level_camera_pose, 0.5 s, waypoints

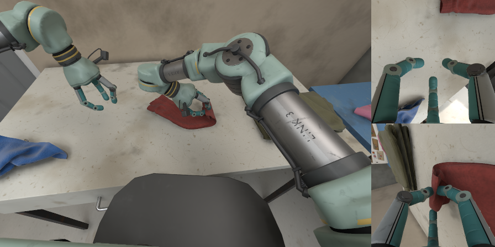R 81 425 434, 78 62 8, -59 68 44, 35, tips 0 -7 146, 10 9 147, -48 28 147. L -270 364 403, 25 97 -1, 97 -26 -6, 39, tips 0 28 146, 24 -14 147, -24 -14 146. Base. Head 3 50. Camera 1261, 0 77 64, 100 0 0
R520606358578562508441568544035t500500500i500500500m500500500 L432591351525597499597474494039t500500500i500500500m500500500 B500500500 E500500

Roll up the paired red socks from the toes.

R515608357575565508439566544020t500507497i491492495 L433591351525597499596474494039i500499500
